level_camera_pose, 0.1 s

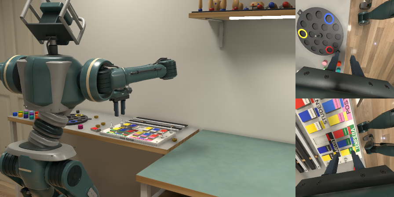R -144 399 1615, 2 100 0, -58 1 -82, 40. L -583 363 1795, 1 100 0, -63 0 -78, 35. Base. Camera 514, 0 19 98, 100 -1 0
R464600654502600500442501418040 L354591699501600500437500422035 B500500500

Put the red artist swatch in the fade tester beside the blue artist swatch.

R449603660501600501435501424040 L346589702500600500451500413035
